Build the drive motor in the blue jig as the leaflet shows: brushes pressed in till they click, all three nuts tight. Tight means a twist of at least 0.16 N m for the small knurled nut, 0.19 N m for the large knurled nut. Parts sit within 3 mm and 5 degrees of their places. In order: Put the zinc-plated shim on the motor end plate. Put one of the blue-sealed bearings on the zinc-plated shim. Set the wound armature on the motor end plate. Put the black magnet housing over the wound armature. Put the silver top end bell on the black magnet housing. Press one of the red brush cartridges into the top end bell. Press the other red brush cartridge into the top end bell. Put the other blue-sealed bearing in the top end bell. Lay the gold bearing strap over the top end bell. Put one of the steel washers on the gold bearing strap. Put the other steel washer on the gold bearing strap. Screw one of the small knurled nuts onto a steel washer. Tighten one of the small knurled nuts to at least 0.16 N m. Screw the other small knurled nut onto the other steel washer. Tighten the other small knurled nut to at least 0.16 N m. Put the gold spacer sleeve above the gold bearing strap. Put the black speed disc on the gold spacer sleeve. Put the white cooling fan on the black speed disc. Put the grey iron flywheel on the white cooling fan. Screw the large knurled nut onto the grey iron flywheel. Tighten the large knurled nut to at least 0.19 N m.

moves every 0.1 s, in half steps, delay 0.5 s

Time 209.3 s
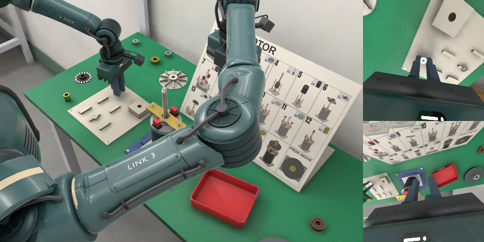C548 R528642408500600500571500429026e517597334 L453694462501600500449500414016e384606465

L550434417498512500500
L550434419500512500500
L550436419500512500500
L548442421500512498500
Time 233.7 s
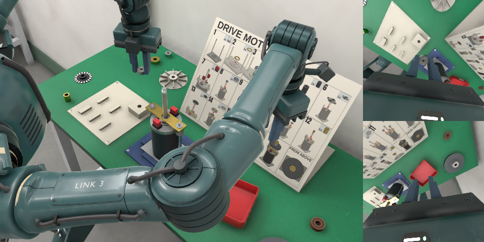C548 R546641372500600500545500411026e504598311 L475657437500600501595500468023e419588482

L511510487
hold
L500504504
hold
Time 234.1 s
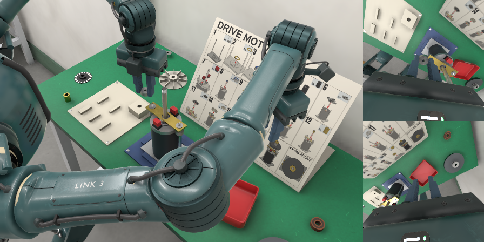C548 R546641372500600500545500410026e504598311 L480656414500600500588500453023e433587469

hold
hold
hold
hold
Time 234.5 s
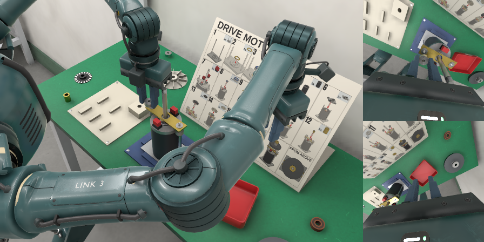C548 R546641372500600500545500411026e504598311 L482657411500600499587499450023e434588468

L502500502
L503500506
L505500508
L505502510
L505502510
L505502510502498500500
L503502508
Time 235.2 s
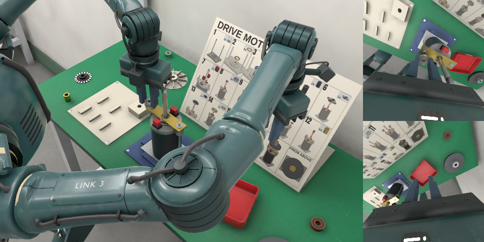C548 R546641372500600500545500411026e504598311 L482658411501600500587499450023e434588469

L502506504
L500508502
L500510500
L500506500
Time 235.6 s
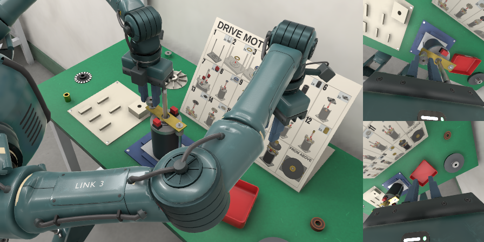C548 R546641372500600500545500411026e504598311 L483658413500600500587499450023e434588469

hold
L500500500
hold
hold
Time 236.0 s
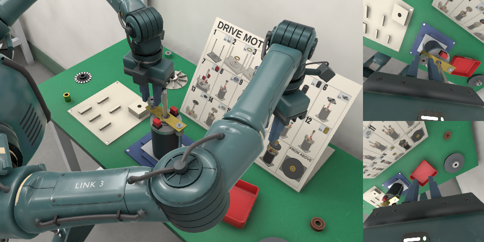C548 R546641372500600500545500411026e504598311 L483659414500600501587500451023e434589469

L500500500500548500500
L500500500500596502500
L502500500500618502500
L502500500500618500500e503518506
L502500500500618500500
L502500498500618500500
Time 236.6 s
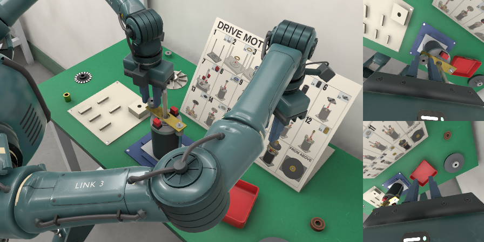C548 R546641372500600500545500411026e504598311 L483660414501600500586500448023e434590470

L502500498500620500500
L502500498500620498500e504516504
L502500498500620500500
L502500496500620500500
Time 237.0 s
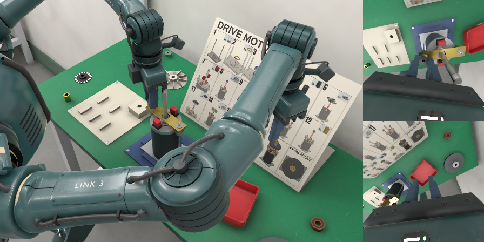C548 R545641372500600500545500411026e504598311 L483660414500600500519500402023e435594471

L502500496500620500500
L502500496500620500500e502514502
L502500496500620500500
L502500496500620500500
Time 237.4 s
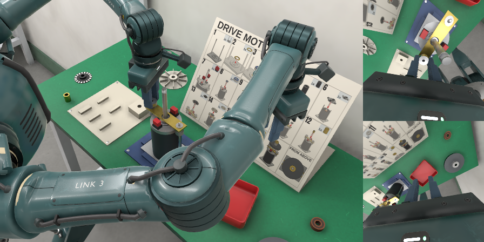C548 R546640372500600500545500411026e504598311 L483660414500600500439500421023e436598472

L500500496500620500500
L500500496500620500500e502510502
L500500496500620502500
L500500496500620502500
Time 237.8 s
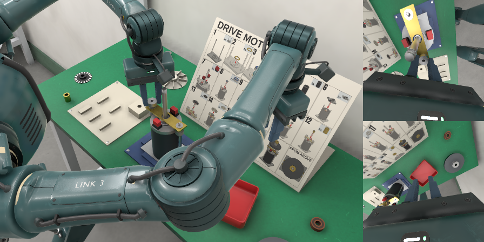C548 R546641372500600500545500410026e504598311 L483660414500600501400500495023e436602473

L498500496500620502500
L498500496502620502500
L498500496502620502500e502508500
L498500498502612502500
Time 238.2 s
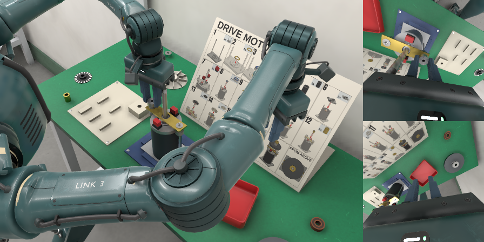C548 R546640372500600500545500411026e504598311 L483660414501600500431500573023e437605474

L498500498500572500500
hold
hold
hold
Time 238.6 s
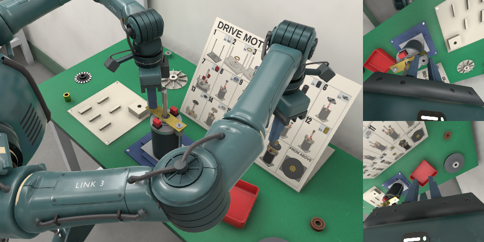C548 R546641372500600500545500411026e504598311 L483660414500600500510500600023e437607474

L498500498500500500510
L498500498500500500509
hold
hold
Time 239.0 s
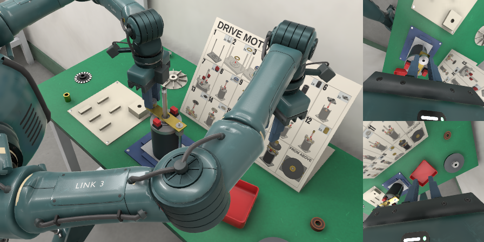C548 R546641372500600500545500410026e504598311 L483660414500600500550500587023e437608474

L500500500500474500500
L500500500500430500500
L500500500500396500500e500484496
L502500502500386500500
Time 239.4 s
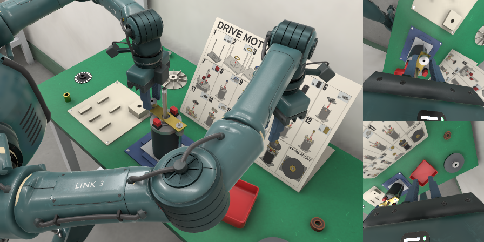C548 R546640372500600500545500411026e504598311 L483660414500600500550500586032e437608474

L500500502498384500500
L500500500498382500500
L500500500500382500500
L500500500500382500500
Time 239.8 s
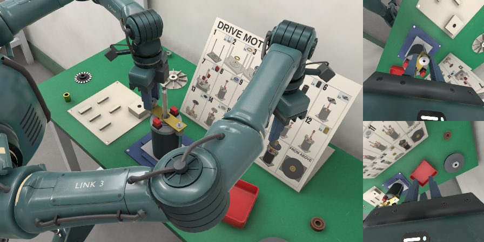C548 R546641372500600500545500411026e504598311 L483660414500600500520500598032e437607474

L500500500498384498500e496480498
L500500500498382498500
L500500500500382500500
L500500500500382500500
